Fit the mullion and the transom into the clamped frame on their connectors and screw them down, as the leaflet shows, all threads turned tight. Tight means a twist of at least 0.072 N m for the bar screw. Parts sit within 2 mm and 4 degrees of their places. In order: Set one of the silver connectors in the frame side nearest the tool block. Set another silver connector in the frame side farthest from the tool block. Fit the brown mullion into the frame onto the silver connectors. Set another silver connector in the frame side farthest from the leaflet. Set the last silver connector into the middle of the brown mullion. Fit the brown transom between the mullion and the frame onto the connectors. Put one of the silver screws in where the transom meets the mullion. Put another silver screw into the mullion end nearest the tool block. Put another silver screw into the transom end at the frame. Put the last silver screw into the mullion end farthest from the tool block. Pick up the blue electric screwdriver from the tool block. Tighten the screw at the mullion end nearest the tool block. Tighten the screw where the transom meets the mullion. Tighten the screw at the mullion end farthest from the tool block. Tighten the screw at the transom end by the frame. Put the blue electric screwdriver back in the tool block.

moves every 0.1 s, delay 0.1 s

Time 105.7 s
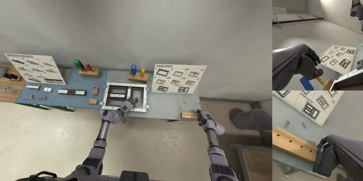C568 R639737279500600500521500598008t515530608i522562610m505543574r489540566l473537559e597643199 L498701305553546571448584485018t515469624i522436625m505436625r489460566l473463560e443655203

R492500500
R493500500
R497499500
R501496500
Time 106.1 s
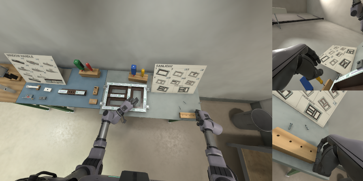C568 R635736279500600500521500598008t515530608i522562610m505543574r489540566l473537559e595644198 L498701305553546571448584485018t515469624i522436625m505436625r489460566l473463560e443655203

R504485500
R503475500
R501474500
R501479500
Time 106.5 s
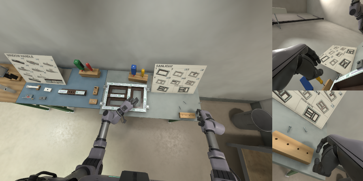C568 R636730279500600500521500598008t515530608i522562610m505543574r489540566l473537559e598642193 L498701305553546571448584485018t515469624i522436625m505436625r489460566l473463560e443655203

R500488500
hold
hold
hold
